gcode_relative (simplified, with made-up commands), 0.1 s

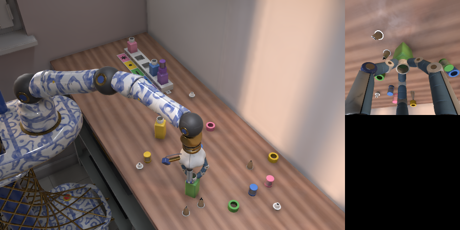R 430 -541 100, 5 -5 -100, 72 69 0, 21, tips 0 -18 146, 17 10 146, -17 9 146. Base. Camera -39 -1146 1110, 39 62 -69, 85 -53 1

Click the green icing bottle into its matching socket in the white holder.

G91 G1 X-0.1 Y0.0 Z1.0 A0.0 B0.0 C0.0 S6.4
